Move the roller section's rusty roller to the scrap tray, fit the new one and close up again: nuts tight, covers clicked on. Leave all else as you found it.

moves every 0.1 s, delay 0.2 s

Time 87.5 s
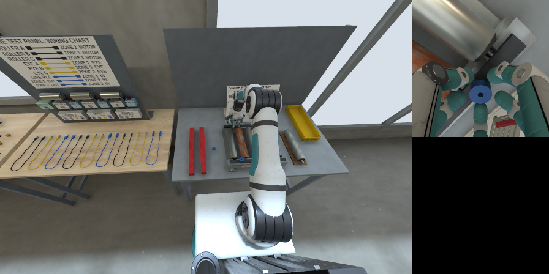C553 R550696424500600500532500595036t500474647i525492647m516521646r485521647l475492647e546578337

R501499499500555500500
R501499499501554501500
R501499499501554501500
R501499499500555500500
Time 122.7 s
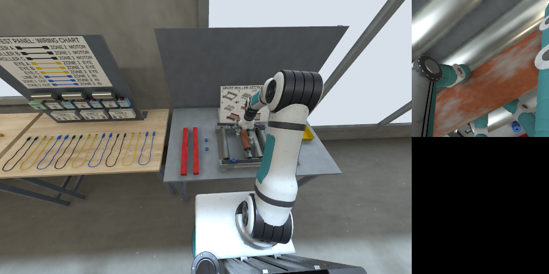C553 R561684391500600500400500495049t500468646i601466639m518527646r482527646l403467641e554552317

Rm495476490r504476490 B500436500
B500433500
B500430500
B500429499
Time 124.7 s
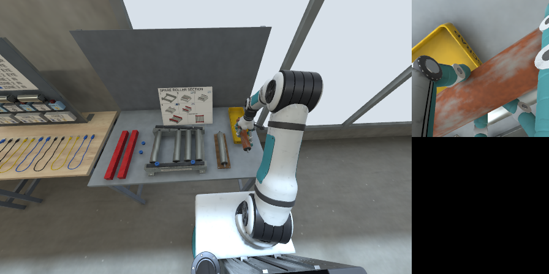C553 R560685391500600500400500495049t500468646i601466639m519527646r481527646l403466641e550552317

hold
Rt500527486
hold
hold
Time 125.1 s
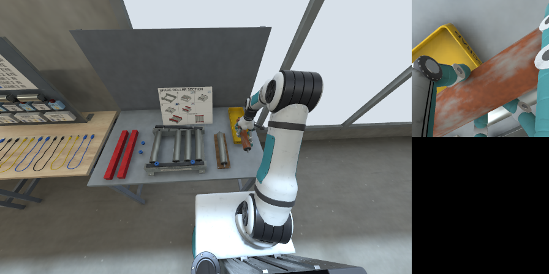C553 R560684391500600500400500495049t500468646i601466639m519527646r481527646l403466641e551552317

hold
R502497515
R504497532m498476490
R506498548500501500500
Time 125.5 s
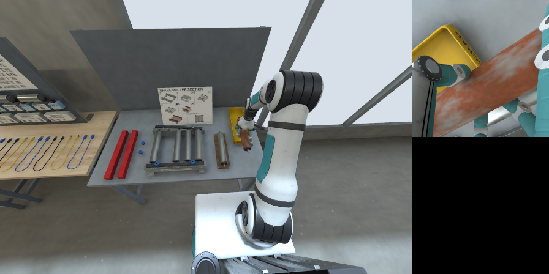C553 R560684392500600500400500495049t500468646i601466639m519527646r481527646l403466641e551552317

R507498555
R507497557
R506498556501501500500
R506501551
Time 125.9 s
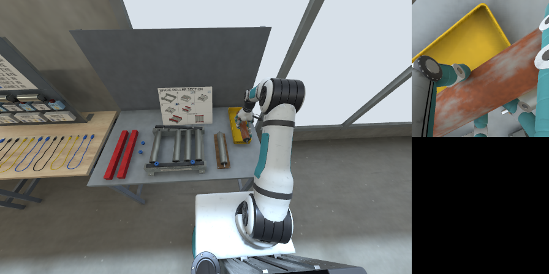C553 R563685416500600499400500495049t500468646i601466639m519527646r481527646l403466641e552567330

R505506546
R504513534t500526486m499476490r501476490
R503519521
R502519510
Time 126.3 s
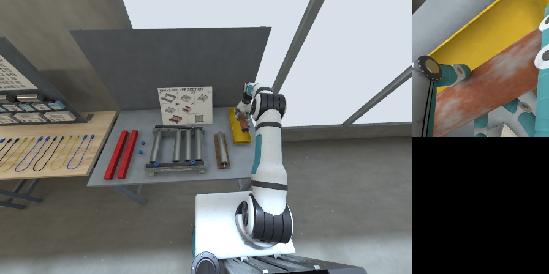C553 R565689435500600499400500496049t500468646i601466639m519527646r481527646l403466641e553588341

R501515503
R500507500
R500500499
hold
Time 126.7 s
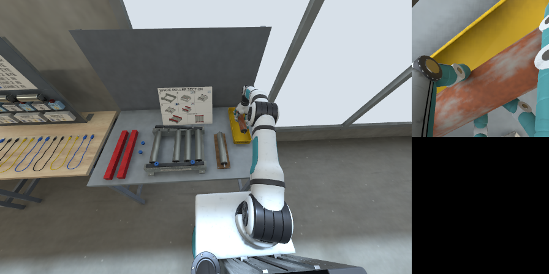C553 R565697438500600500400500496049t500468646i601466639m519527646r481527646l403466641e553596343

hold
R499511499
R498525499
R498531498
R500524499r500476490
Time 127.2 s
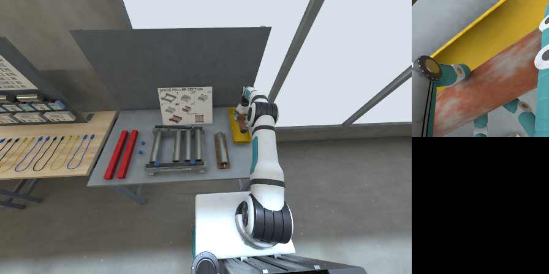C553 R565699438500600500400500496049t500468646i601465639m519527646r481527646l403466641e553597344

R500518498
R500512498
R500505499
hold
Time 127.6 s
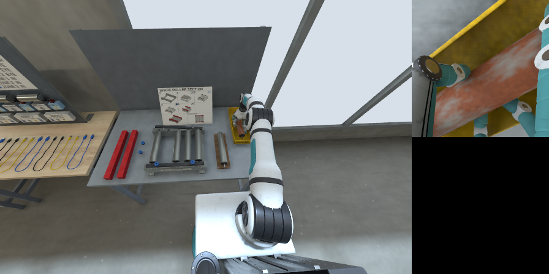C553 R564712438500600500400500496049t500468646i601466639m519527646r481527646l403466641e553606345

hold
hold
R500499498t500520490i501501499m496483493r503483493l502502502
Rt500507497i500501500m500494498r500494498l501501501
Rt500499500i500501500m501500500r499500500l501500500
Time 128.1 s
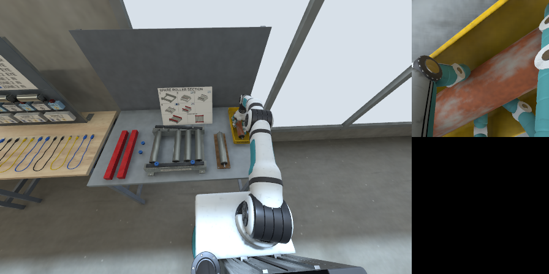C553 R565713438500600501400500496049t500468646i601465639m519527646r481527646l403466641e553607345

Ri501500500m501500500r499500500l498500499
Rm501500500r499500500l500501500
Rt500499500r499500500
Rt500498500i499501501m503502500r498502500
R500497499t500494500i504500498m505505500r495505500l497501498
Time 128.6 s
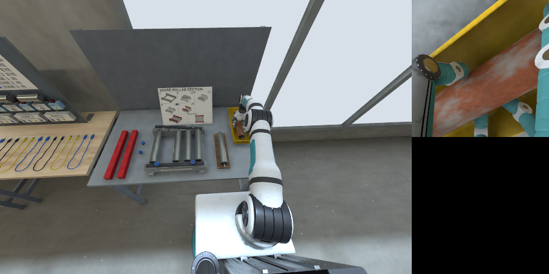C553 R564713438500600500400500496053t500465647i600465639m519529647r480529647l402465641e553607346

R500487499i506500496m506505500l494501496
R500474499i511499492m503503500r497503500l487499490
R500459497i508499493r499501500l488498490
R498452494i507498494
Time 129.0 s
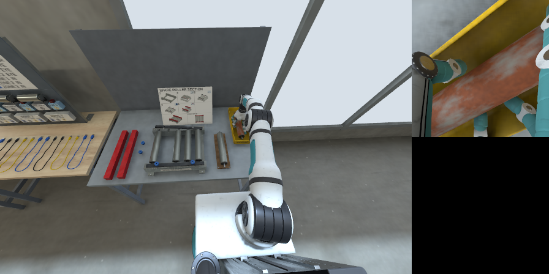C553 R564710438500600500400500496065t500460647i604465637m524533647r476533647l399466638e553603345

R489462483i504499496l496498497
R480478470l499499500
R474488461499499500500i503499497l499499500
R470493455
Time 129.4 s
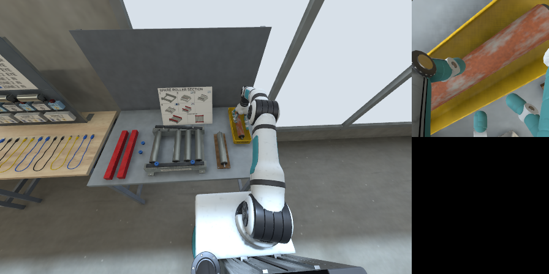C553 R561694433500600501400500496066t500459647i610464632m524533647r476533647l387463629e551584340

R467497450
R467499448l499500499
R467499449499499500500
R468499450
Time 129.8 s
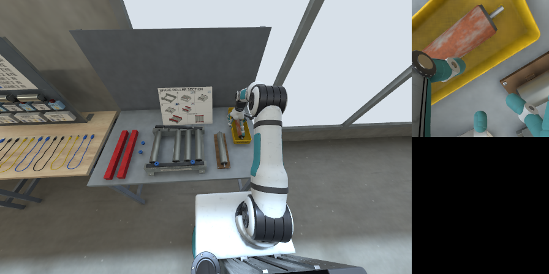C553 R548692414500600501400500496066t500459647i613464629m524533647r476533647l389464631e545566331

R470499453
R472499457499499501500
R476499463
R480500468l497499497
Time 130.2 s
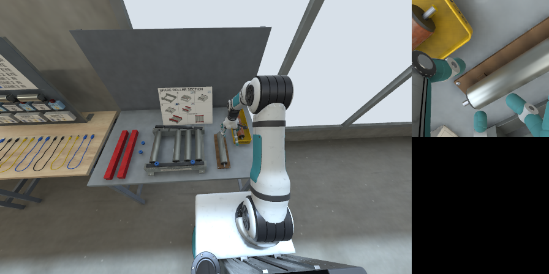C553 R535692394501600500400501495066t500459647i613463629m524533647r476533647l389464631e539555321

R484502475
R488506483
R493507491
R498504495
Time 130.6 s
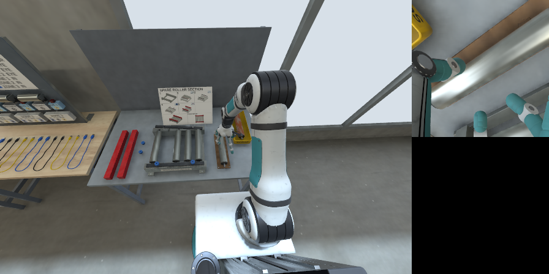C553 R527692382500600500400500494066t500459647i613463629m524533647r476533647l388464630e535551317

hold
hold
hold
hold
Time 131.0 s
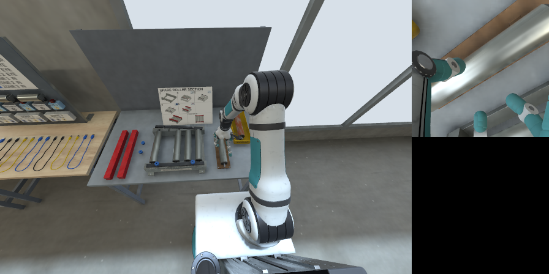C553 R525694380500600499400500494066t500459647i613463629m524533647r476533647l388464630e535552317

hold
R501499500
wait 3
R501514499501500500500t500501500r500499500l499500499
R501529499t500505499i498500502m497497499r503496499l501500500
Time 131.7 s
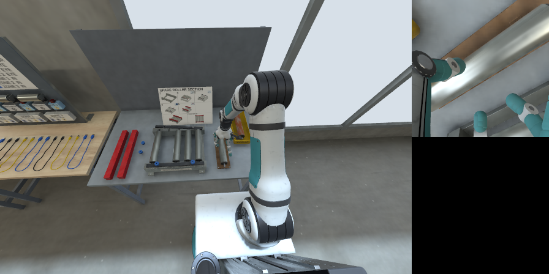C553 R525694380500600499400500494066t500459647i613463629m524533647r476533647l388464630e535552318

R501534499t500501500i499500500m499499500r501499500l499500499
R501530500t500503499m498497499r502498499
R502524499t500498500i500500499m500500501r500501500
R501517498i502499498l496499496
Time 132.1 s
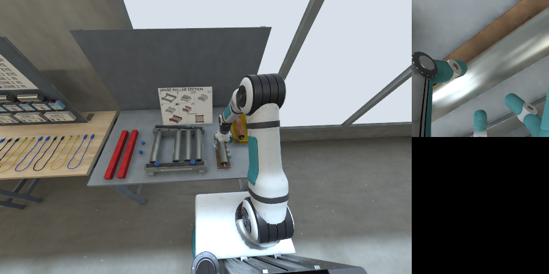C553 R525706380500600500400500494062t500462646i611464630m523532646r477531646l390464632e534559325

R501508499i502499498
hold
Ri504499496
Ri504499496
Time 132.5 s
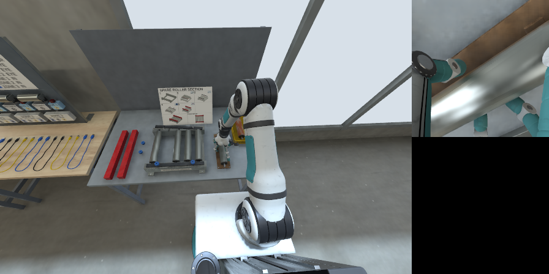C553 R526712380500600500400500494063t500460646i609464633m523532647r477532646l389464631e533562327

Rt500500501m498498500r500499501l498499498
Rt500504501m496495500r502496501
Rt500508500r504493500
Rt500510500m497495500r503495500
Rt500506500m500499500r504495500
Rt500505498i503499497m496494498r504495498
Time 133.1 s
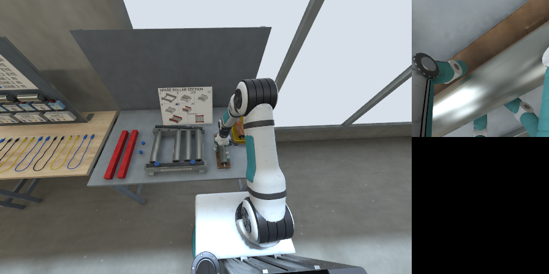C553 R526712380500600500400500494055t500464647i609464632m520529647r479529647l389464631e533562327

Rt500515492i501500499m491486493r509487493l501500501
Rt500524487i498501502m486480489r513480489l504501504
Rt500527486i495502504m486480489r513480489l507502506
Rt500527486i495502504m487480489l507502506
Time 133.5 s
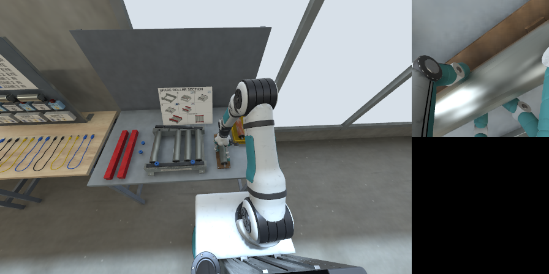C553 R526712380500600500400500494049t500467646i608465634m518526646r482526646l390464632e533562327

Ri495502504m489479489l506502505
Ri494502504r511479489l505502504
Rl504502503
hold
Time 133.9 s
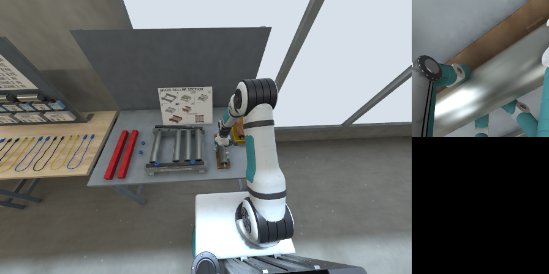C553 R526712380500600500400500494048t500468646i602466638m516527646r483527646l397466638e533562327

Ri494503504m490478489r510479489l503502502
R501497499
Ri494503504m491478489r509478489l504503503
Rl505503504
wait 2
R501486499i495504503m492477489l501502501
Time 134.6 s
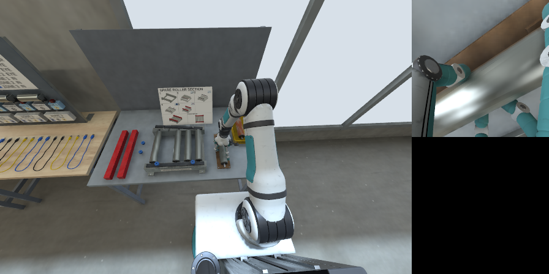C553 R526712380500600500400500494048t500468646i598466640m517527646r483527646l399466639e533562327

R501474499
R501463500r508477489
R501455498i495504503
R501454499
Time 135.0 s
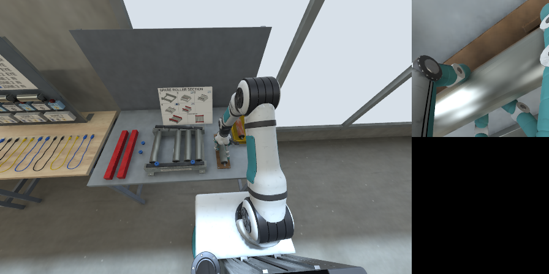C553 R526706380500600500400500494048t500468646i597466641m517527646r483526646l400465639e534557322

R500458499i494504503m493476489r508477489l502503502
R501466499
R501472500i494505504l501503501
R501483500
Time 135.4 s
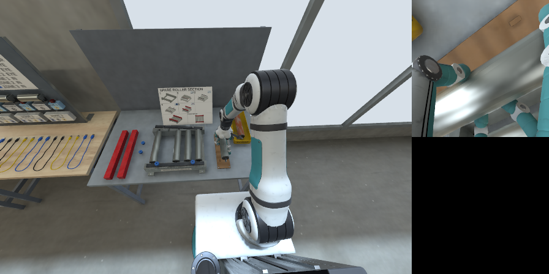C553 R525689380500600500400500494048t500468646i595467642m517527646r482526646l399465639e535548313

R501492499
Rm494476489r507477489l503503502
R501497499i496504503l504504503
Rl505504504
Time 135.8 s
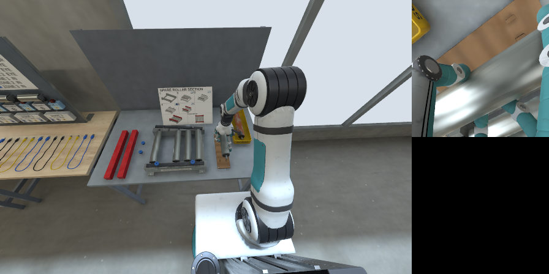C553 R526683380500600500400500494048t500468646i594466642m517527646r482526646l400465639e536546311

hold
R501498499t500527486i497504502m495476490r506477490
R501499499i498504502l503503502
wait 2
Ri498504501l504504503
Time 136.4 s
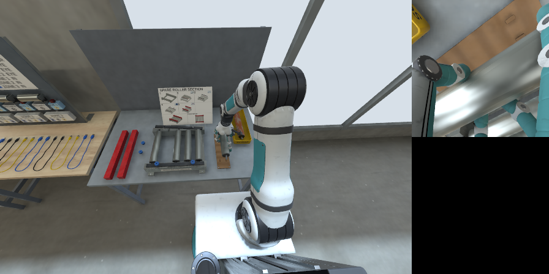C553 R526684380500600500400500494048t500468646i594466642m517527646r482526646l401465640e536546311

hold
Rt500527485m496476489r505476489l505504504 B500502500
Ri496504503 B500506500
Ri495505503r505476490l504504503 B500513500
Rt500527486l502503502 B499521500
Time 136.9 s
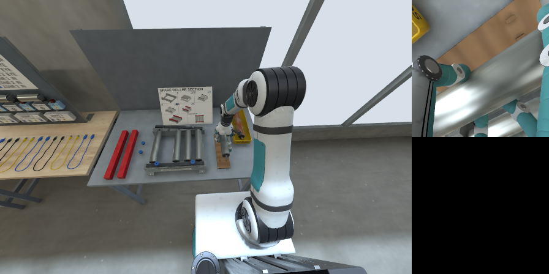C553 R525684380500600500400500494048t500468646i594466642m517527646r482526646l401465640e535547311

B499528500
B499534500
Rm497476490r504476490l500503501 B500540500
B499546500
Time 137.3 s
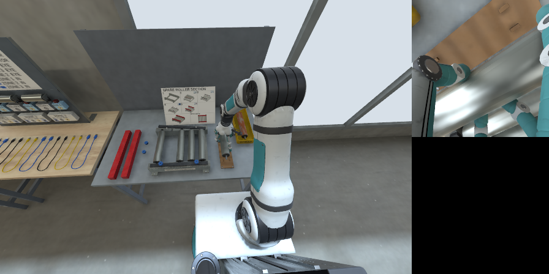C553 R525684380500600500400500494048t500468646i594466642m517527646r482526646l401465640e533547311

B499551500
B499555500
B499559500
B499562500
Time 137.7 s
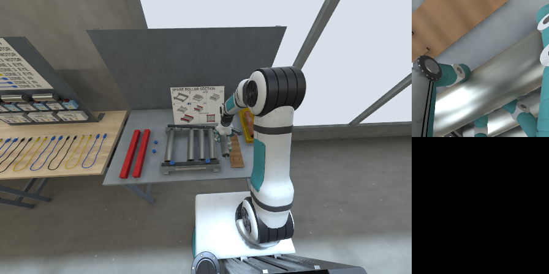C553 R525684380500600500400500494048t500468646i594466642m517526646r482526646l401465640e535547311

B499565500
B498566500
Rm498475490r503476490l500503500 B498567500
B498568500
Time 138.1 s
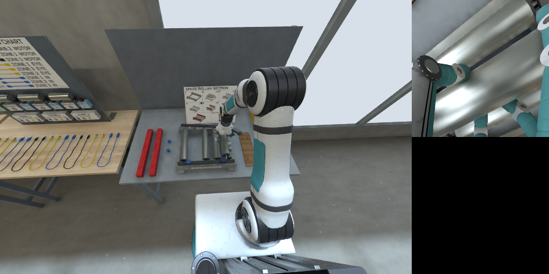C553 R525684380500600500400500494048t500468646i594466642m517526646r482526646l401465640e535547311

B499568500
B499566500
B499564500
B499561500
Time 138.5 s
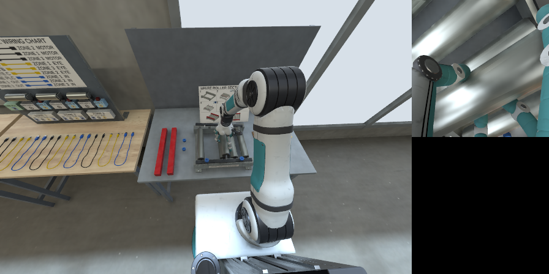C553 R526684380500600500400500494048t500468646i594466642m517526647r482526646l402465640e532547311

B499557500
B499553500
Rm499475490r502476490 B499549500
B499544500
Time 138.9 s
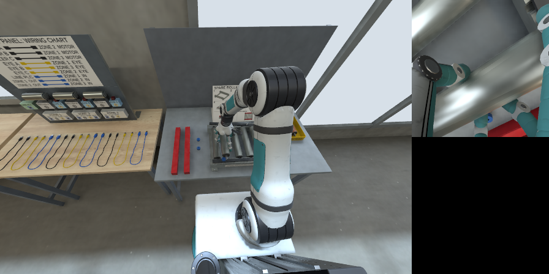C553 R526684380500600500400500494048t500468646i594466642m517526647r482526646l402465640e536546311

B499538500
B499531500
B499525500
B500518500
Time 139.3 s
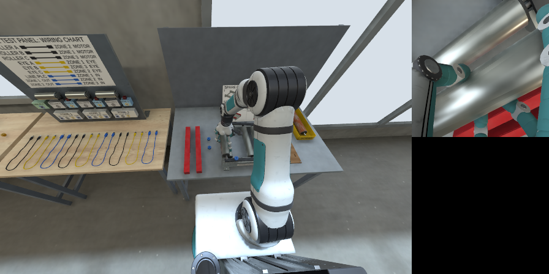C553 R526684380500600500400500494048t500468646i594466642m518526647r482526646l402465640e535546311

B500511500
hold
hold
R503497499m500475490r501476490
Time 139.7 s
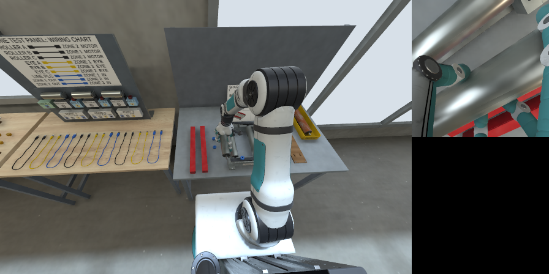C553 R526684380500600500400500494048t500468646i594466642m518526647r482526646l402465640e537546311

R511496502501500500500
R521496507503500500500
R534495511504500500500
R545495514505500500500
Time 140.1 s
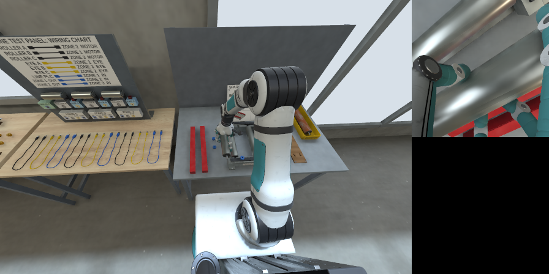C553 R527684381500600500400500494048t500468646i594466642m518526647r482526646l402465640e536547311

R550495515506500500500
R550496516506500500500
R546498514505500500500
R540502513504500500500
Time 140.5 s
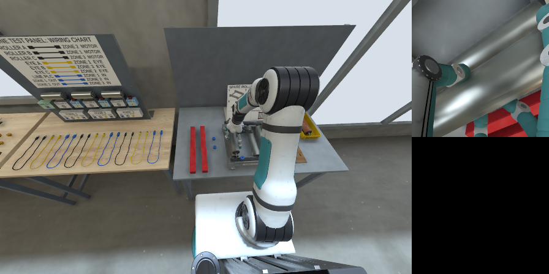C553 R544683387499600507400500494048t500468646i594466642m518526647r482526646l402465640e544547312

R528510508t500526486m501475490r500475490
R517515505
R508517501
R502513500
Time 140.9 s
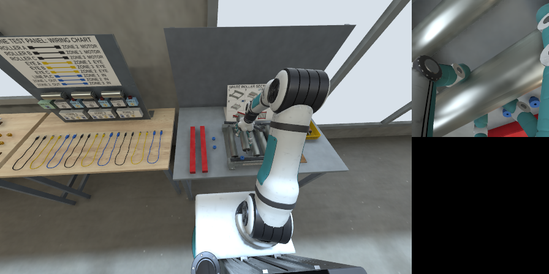C553 R561687393499599512400500494048t500467646i594466642m518526647r482526646l402465640e552551316

R500507499501500500500
hold
hold
hold
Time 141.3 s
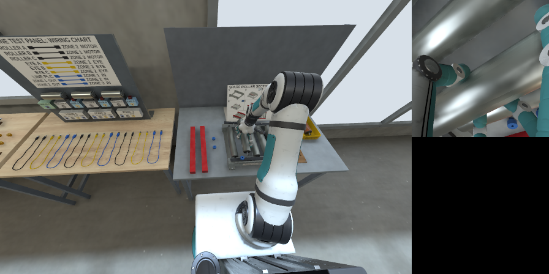C553 R563693394499599513400500494050t500467646i592466643m521526647r480526647l404465642e553554319

hold
Rm496475490r503476490
R499496499
hold
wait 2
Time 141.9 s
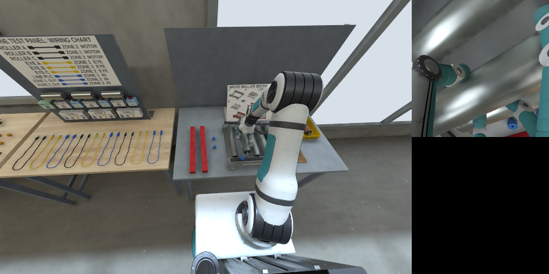C553 R562692394499599513400500494050t500467646i592466643m521526647r480526647l404465642e552553319

R499503499500499499500
R499509499500497499500m495475489r504476489
R499511499
R501510499
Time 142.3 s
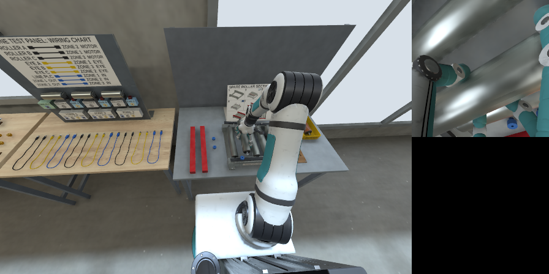C553 R562694394499599513400500493050t500467646i592466643m521526647r480526647l404465642e552555320

R501508499
R501505499
R500503499m494476489r505476489
R500501497499500500500
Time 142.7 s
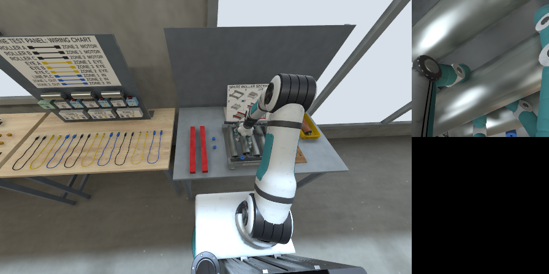C553 R562699394499599513400500491050t500467646i592466643m521526647r480526647l404465642e553557322

R500500495
R500500493
R501500491
R501500489
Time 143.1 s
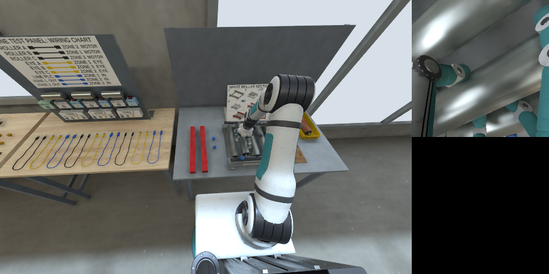C553 R562700393499599513400500491050t500468646i591467643m520526647r480526647l404465641e553557323

R501501487497500500500t500527486m494475489r507476489
R501501486
R501503486496500500500t500526487i499504501m486479488r517480488
R501505487494500500500
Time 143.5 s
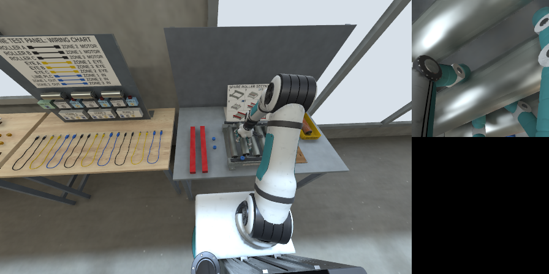C553 R562700392500599513400501491050t500468646i590467644m518527647r478526647l403464641e553557321

R500507489492500500500
R500509492492500500500m494477490r512479489
R499510493492500500500
R499511494493500500500m494478490r512479489
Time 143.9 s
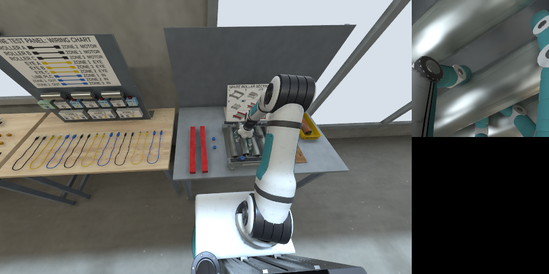C553 R562701391500600509400501491046t500469646i588469645m511528645r483527646l402464640e553558323

R499509497
R499510497495499500500
hold
R499509497
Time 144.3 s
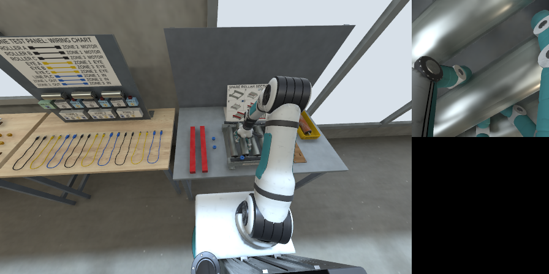C553 R562702391500600504400500492045t500470645i589469645m511528645r485528645l403462640e553560326

hold
hold
R499504497499499500500
R499500496502499500500
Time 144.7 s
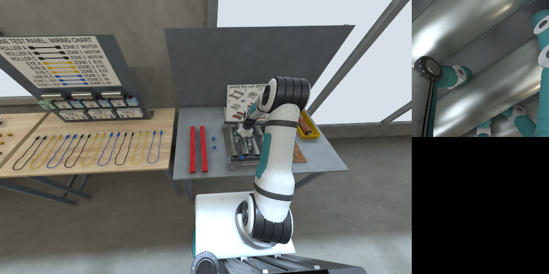C553 R562703391500600503400500492044t500470645i589469645m510528645r486528645l403462640e553561326

R499499495503499500500
R500498494502499500500
R500499494
R500499495
